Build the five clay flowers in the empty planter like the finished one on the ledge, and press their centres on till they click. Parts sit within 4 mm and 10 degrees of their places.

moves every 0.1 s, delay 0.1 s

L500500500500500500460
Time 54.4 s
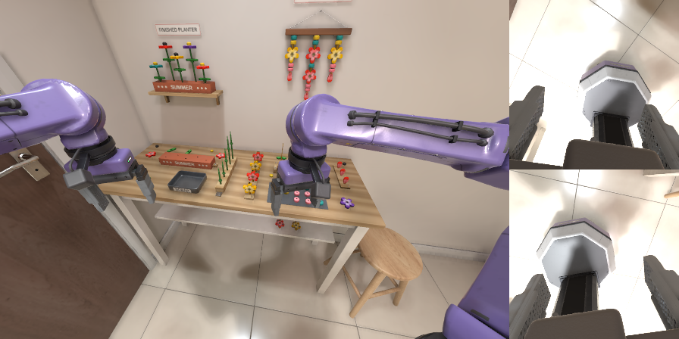C537 R525582320500600500597500524094e602535288 L425577317500600500597500524094e393527240

L504501498500500500460
L510502496500501500460
L518507492500502500465
L526514488500503500500
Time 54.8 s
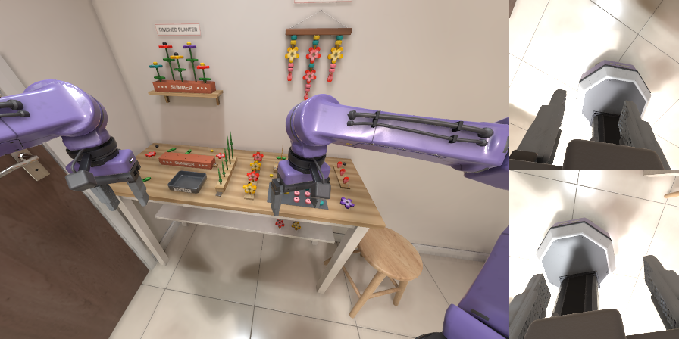C537 R525582320500600500597500524094e602535288 L427577316500600500597500524040e393527240

L535521485500504500500
L543528483500506500500e504499506
L549532481500506500500e507499510
L553534480500507499500e509498513
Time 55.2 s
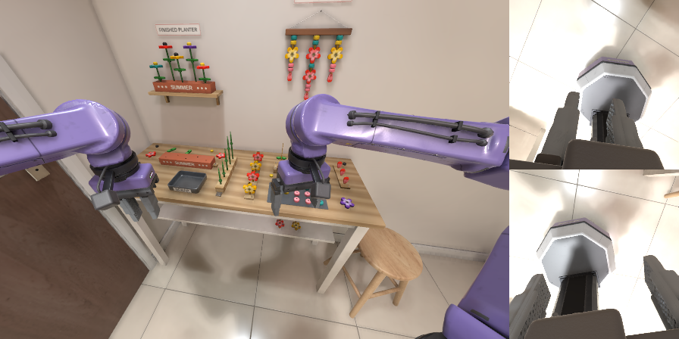C537 R525582320500600500597500524094e602535288 L438584312499600500598501519030e394526240

L553534480500507499500e513497516
L551535480500507499500e515497519
L544537483500506499500e514499520
L534539487500506499500e512503520
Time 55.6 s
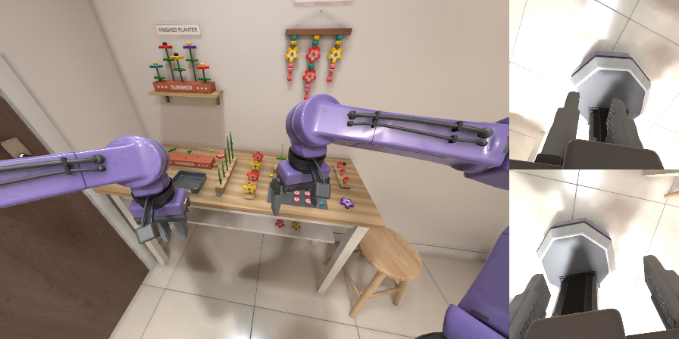C537 R525582320500600500597500524094e602535288 L455595306500600500599500511030e398525245

L522537492e508505518
L512531495e504506514
L505521498
hold
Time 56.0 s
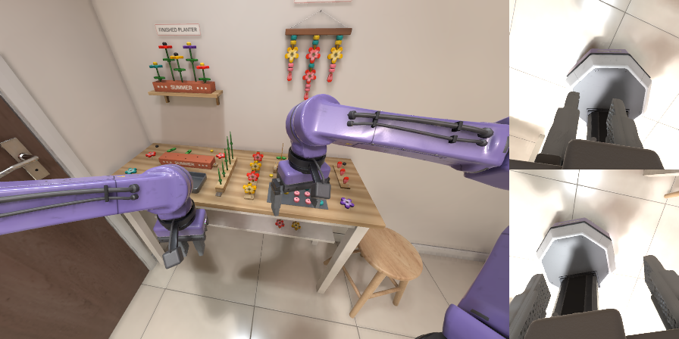C537 R525582320500600500597500524094e602535288 L462607303500600500600500507030e401526251

hold
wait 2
R500499500
R500495500e500496500 L500496500e500496500
R500488500e500489500 L500488500e500489500
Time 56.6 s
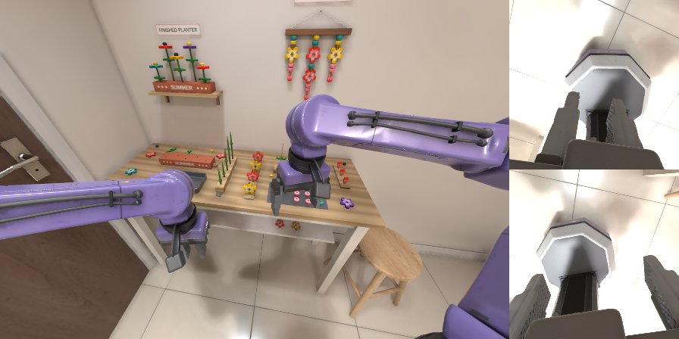C537 R525582320500600500597500524094e602535288 L462608303500600500600500507030e401527252

R500480500e500480500 L500479500e500480500
R500472499e499473499 L500471499e500473499
R500466499e499469498 L500466499e501470498
R500467500e499470499 L500467500e501470499
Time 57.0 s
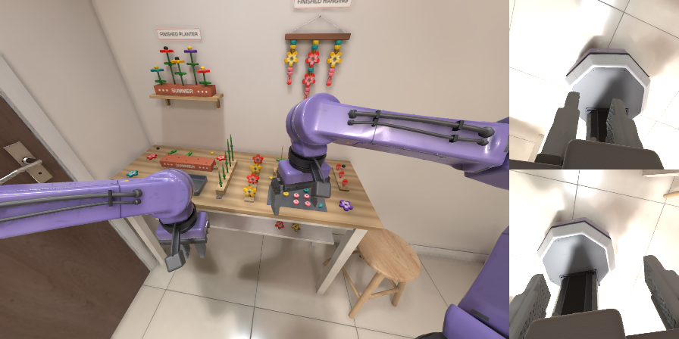C537 R525582320500600500597500524094e602534288 L462608303500600500600500507030e401527252

R500468500e499470499 L500468500e501471499
R500471500e500472500 L500471500e501472500
R500473500e500472500 L500473500e501472501
R500473500e500472500 L500473500e500472501
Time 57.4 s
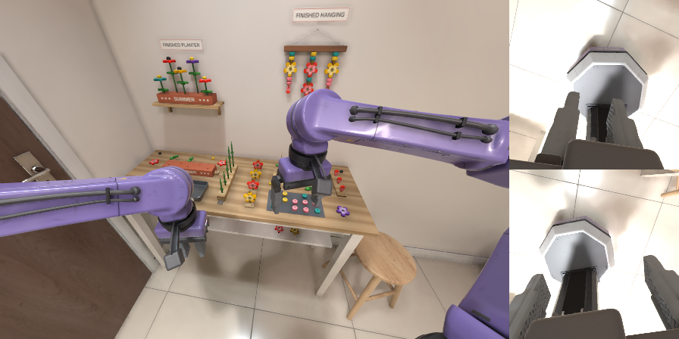C537 R525580320500600500597500524094e602534287 L462606303500600500600500507030e401526251

R500472500e500472500 L500473500e500472501
R500472500e500472500 L500472500e500472501
R500474500e500473501 L500474500e500472501
R500480500e501476502 L500479500e500475503
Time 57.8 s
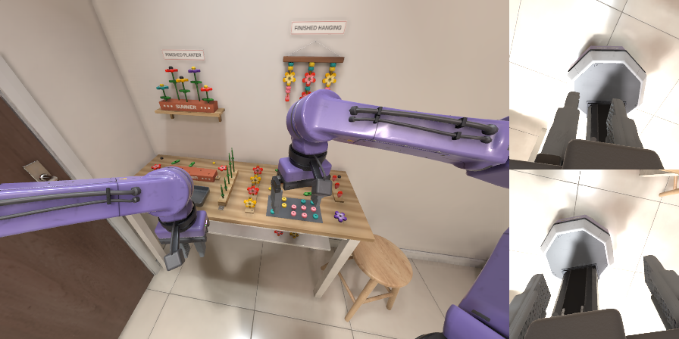C537 R525580320500600500597500524094e602534287 L462607303500600500600500507030e401526251

R500488500
R500494500
hold
hold
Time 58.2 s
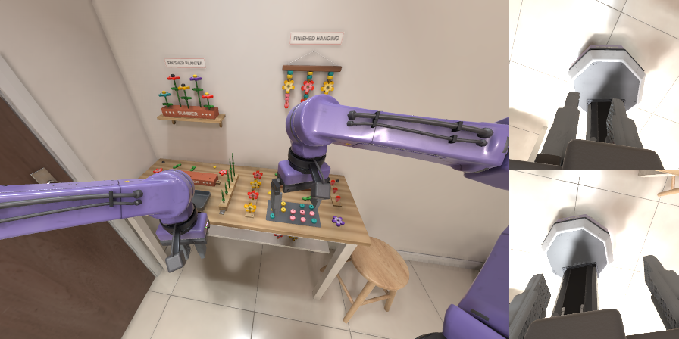C537 R525582320500600500597500524094e602535288 L462608303500600500600500507030e401527252

hold
hold
B500500508
L500499500 B500500524
R499500500 L499499499 B500500543
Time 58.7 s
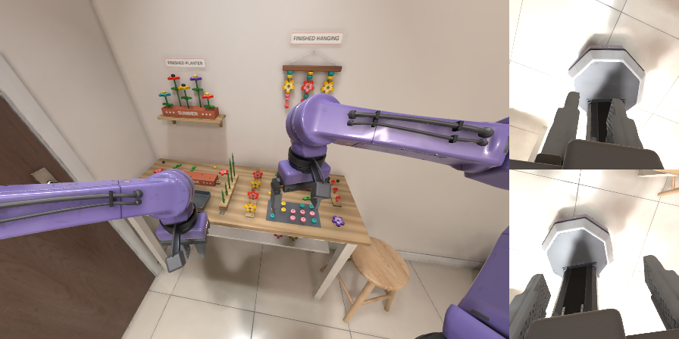C537 R525582320500600500597500524094e602534288 L462608303500600500600500507030e401527252

B500500557
L497500499500500500500 B500500565
R498499500 B500500568
B500500565
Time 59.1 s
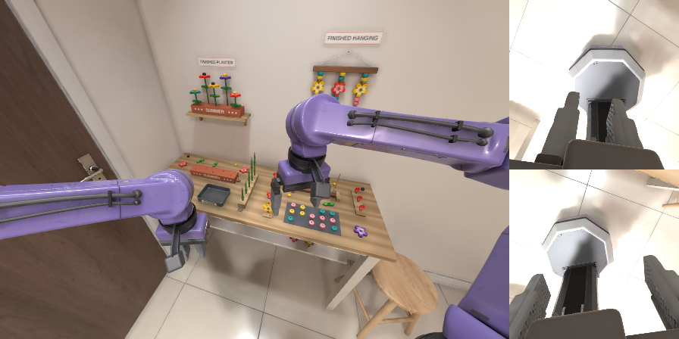C537 R525582320500600500597500524094e602534288 L462608303500600500600500507030e401527252

B500500557
B500500543
B500500526
R501500499 B501500509
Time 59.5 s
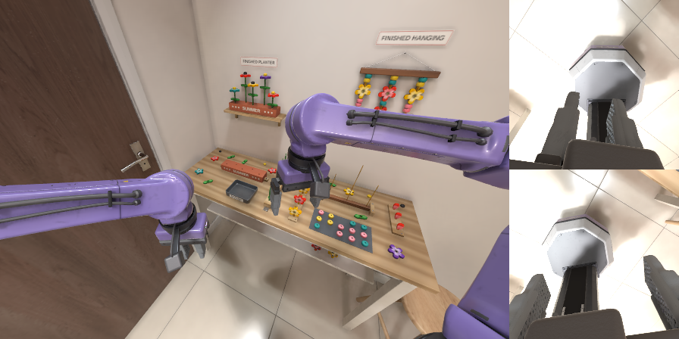C537 R525582320500600500597500524094e602534288 L462608303500600500600500507030e401527252

R503500499 L502499500 B506500496
B515500489
L501500502 B525500483
B534499478
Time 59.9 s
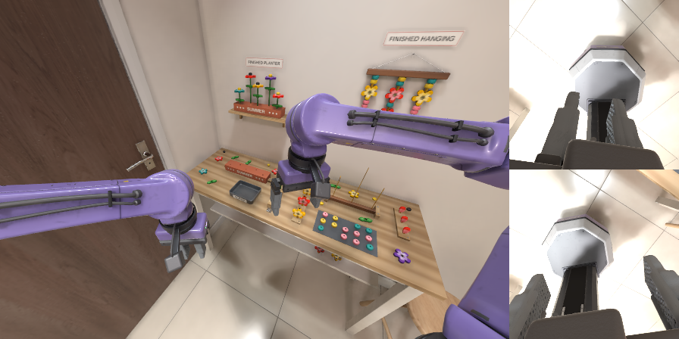C537 R525582320500600501597500524094e602535289 L462608304500600500600500507030e401527253

L500502504 B542499472
B549499468
B555498465
L501500501500501500500 B561498460
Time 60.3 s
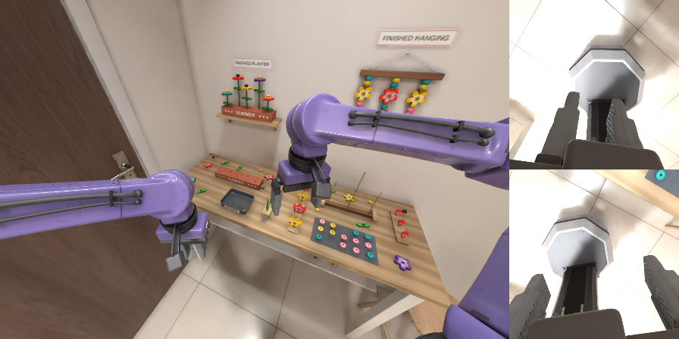C537 R525582320500600500597500524094e602534288 L462608303500600500600500507030e401527252

B566497458
B569497456
B571497454
B573497455
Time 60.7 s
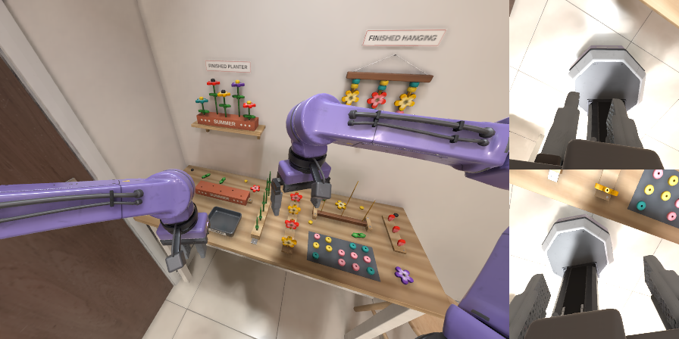C537 R525582320500600500597500524094e603534288 L462608303500600500600500506030e402527252

B573497453
R501500500 B571497454
B568497456
B565497459
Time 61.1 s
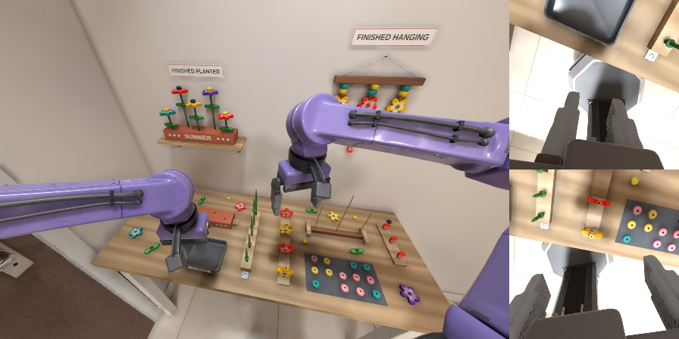C537 R525582320500600500597500524094e603534287 L462608303500600500600500506030e402527252

B561497462
B555498466
B548498470
B540498475
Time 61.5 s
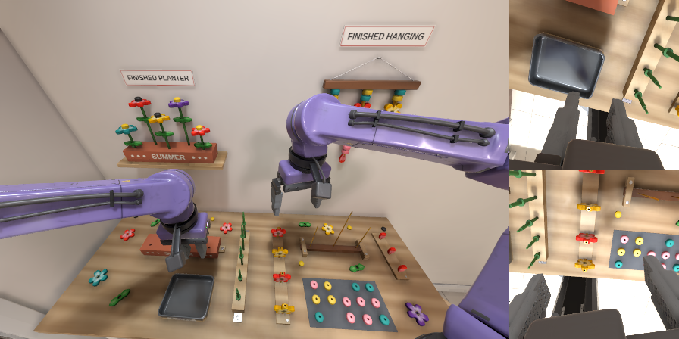C537 R525582320500600500597500524094e602534287 L462608303500600500600500506030e401527251

B532499480
L500499497 B523499487
R499499498 B515499492
hold
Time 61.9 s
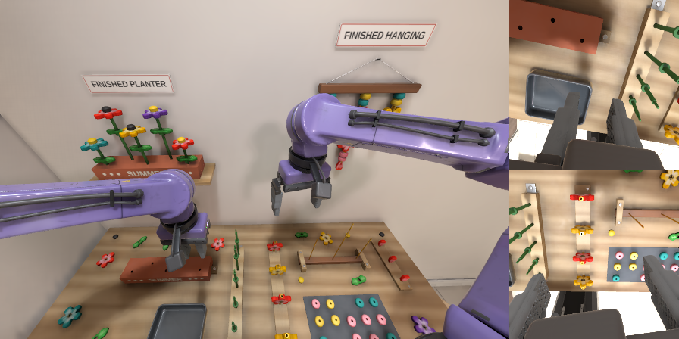C537 R525582319500600500597500524094e602534287 L462608303500600500600500506030e401527251

hold
hold
hold
hold
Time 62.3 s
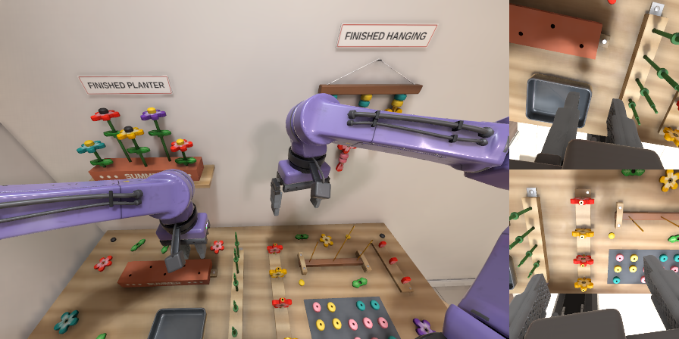C537 R525582320500600500597500524094e602534288 L462608303500600500600500506030e401527252

hold
hold
hold
L501500498 B500500500
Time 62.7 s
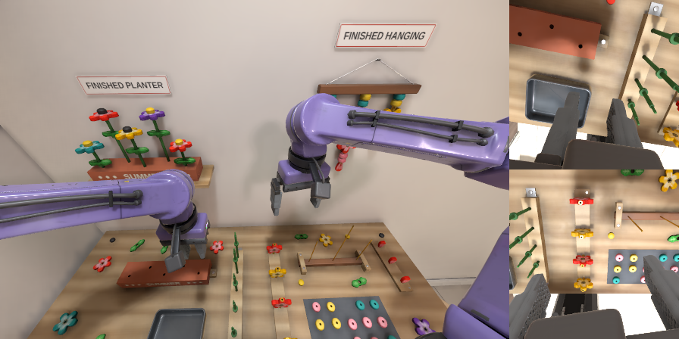C537 R525582320500600500597500524094e602534288 L462608303500600500600500506030e401527252

L506500493
L513502487
L523507476
L531514467e517491504
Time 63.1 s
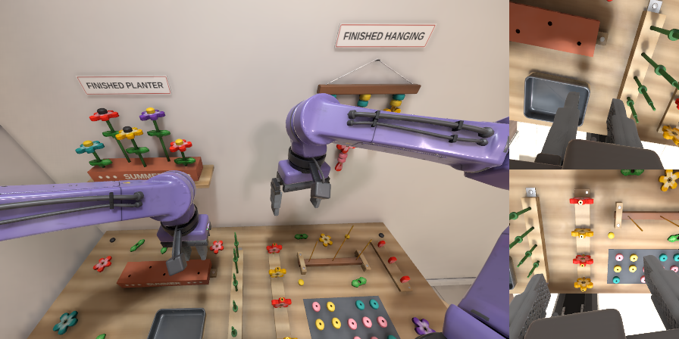C537 R525582320500600500597500524094e602534288 L464608302500600500600500506030e402526252

L538523460500501500500e524491509
L543530459e531492515
L543535466e539495521
L541536476e542499525
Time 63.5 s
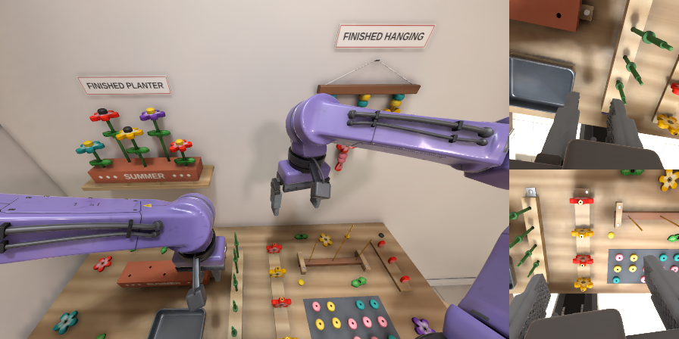C537 R525582320500600500597500524094e602534288 L475614291500600500600500506030e409523254

L531534487e535503523
L520528494e525505519
L509519498
hold
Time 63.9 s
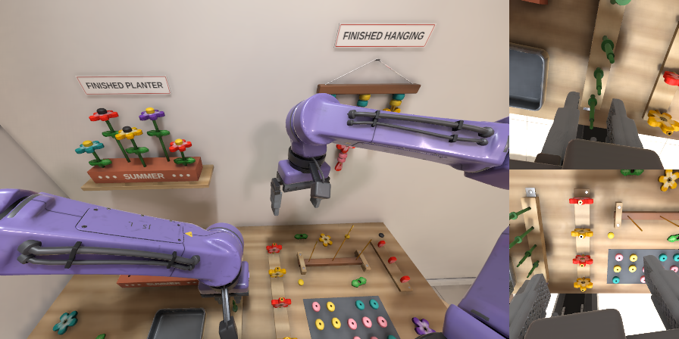C537 R525582320500600500597500524094e602534288 L486625285499600500600501505030e421523261

hold
hold
hold
L501511501
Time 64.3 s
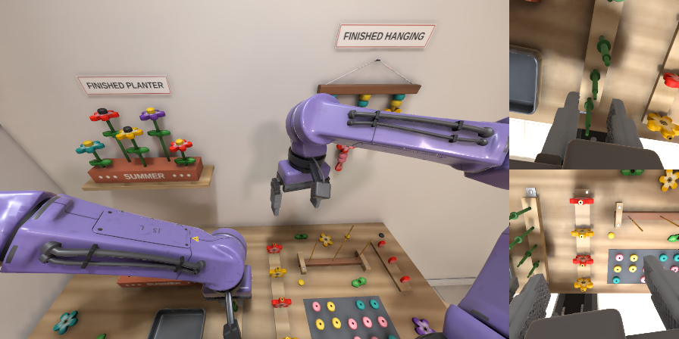C537 R525582320500600500597500524094e602534288 L487628285500600500600500505030e422523263

L501522501
L500534501
L500537500500501500500e517513519
L500531500
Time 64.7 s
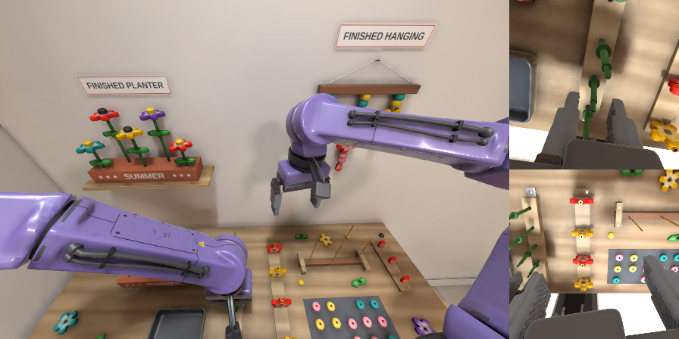C537 R525582320500600500597500524094e602534288 L487635285500600500600500505030e425525265

L500522500
L500512500
hold
hold
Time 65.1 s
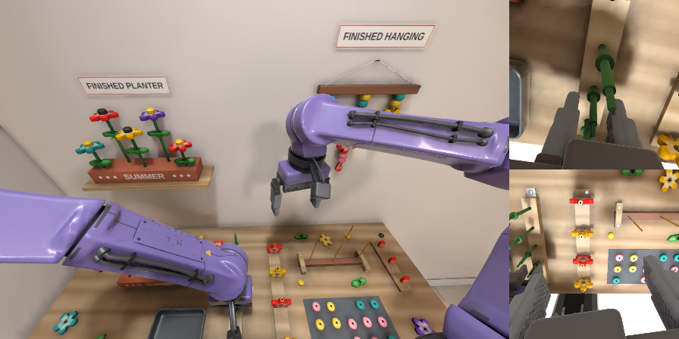C537 R525582320500600500597500524094e602534288 L487642285500600500600500504030e429528270

L500500500500500500470
hold
hold
hold
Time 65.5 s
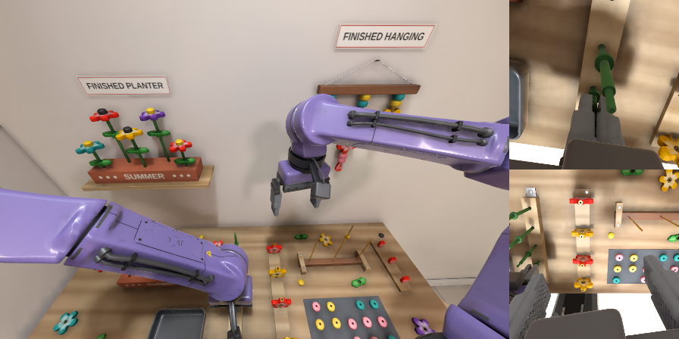C537 R525582320500600500597500524094e602534288 L487642285500600500600500504006e429528270

L500498500
L500491500
L499482500
L498472500
L495466500e479490483
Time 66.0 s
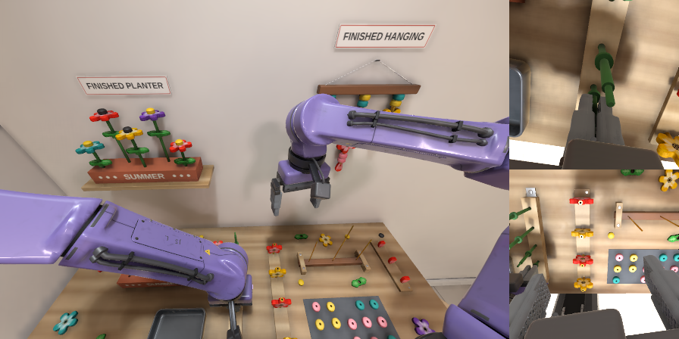C537 R525582320500600500597500524094e602534288 L487640285500600500600500504006e428527269

L484469503e471493482
L471477506e463497481
L454485510e454502478
L441490513e447507474
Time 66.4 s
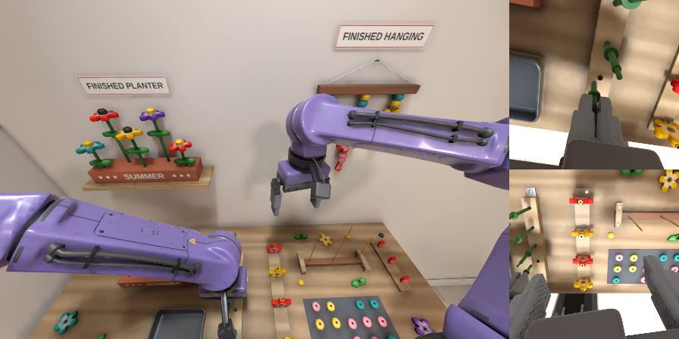C537 R525582320500600500597500524094e602534288 L483630286500600500600500504006e419524263

L433493516e443511470
L429495517e444515468
L428498518e448518466
L427499519e452521466
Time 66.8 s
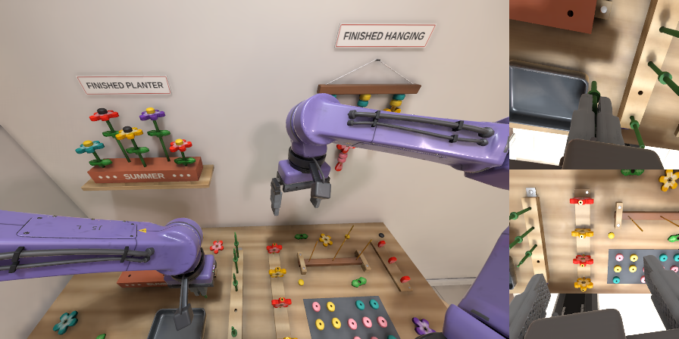C537 R525582320500600500597500524094e602534288 L463627290501600500600499504006e402527254

L427500519e457523466
L427500520e462525467
L427501520e467525469
L427502520e471526472
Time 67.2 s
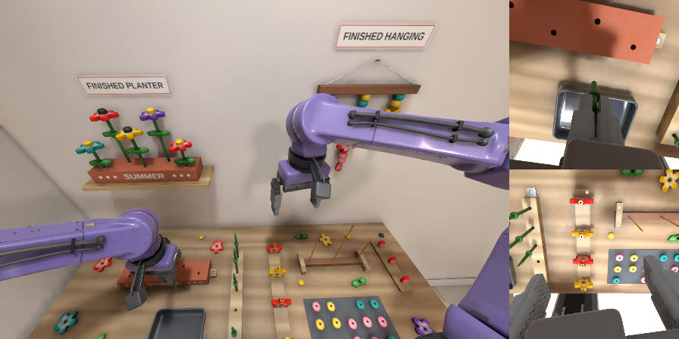C537 R525582320500600500597500524094e602534288 L440627296501600500600499504006e387535242

L427503520e475525475
L427504519e480524479
L433506518e484522484
L440508516e488519489
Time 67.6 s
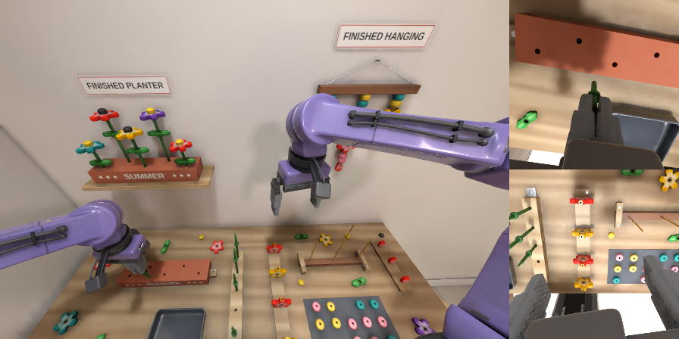C537 R525582320500600500597500524094e602534288 L417628302501600500600499504006e378543234

L455510512
L469510508
L483508504500499501500
hold
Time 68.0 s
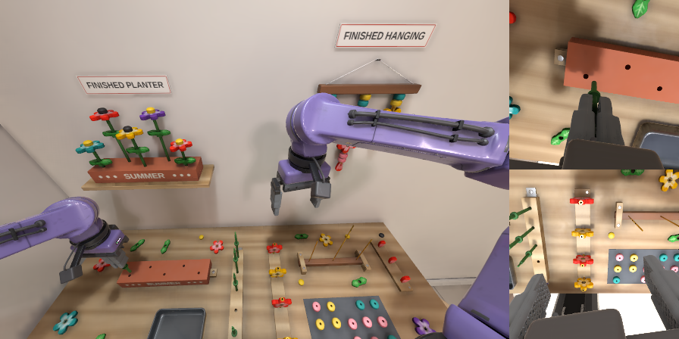C537 R525582320500600500597500524094e602534288 L401630306501600500600499504006e375548231

hold
hold
hold
L500502499
L500504498
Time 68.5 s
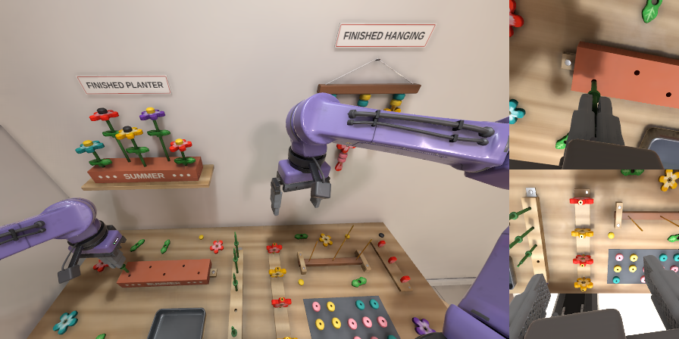C537 R525582320500600500597500524094e602534288 L399631306500600500600500505006e375549231

L500507497
L500507497
L500507498
L501507499
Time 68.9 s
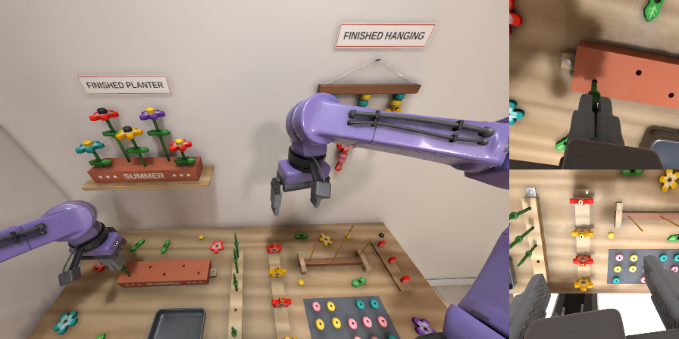C537 R525582320500600500597500524094e602534288 L399633306500600500600500505006e374550231

L501509499
L500510499
L500508499
hold
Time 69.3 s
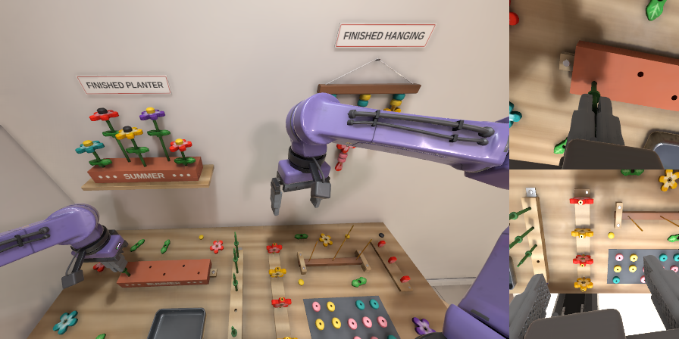C537 R525582320500600500597500524094e602534288 L399636305500600500600500505006e374550231

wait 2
L500500500
hold
L500503500
L500508500
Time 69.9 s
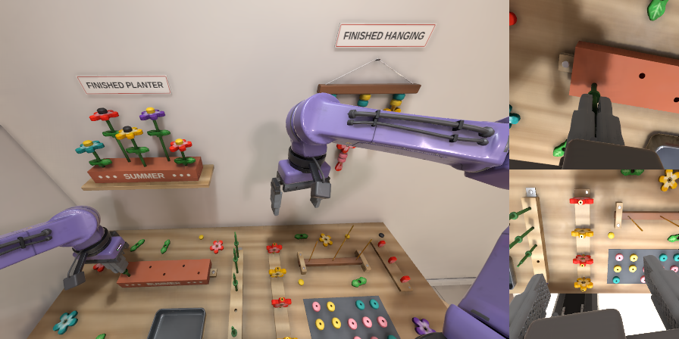C537 R525582320500600500597500524094e602534288 L399637305500600500600500505006e374550232

L500513500
L500514500
L500512500
L500508500e498506502
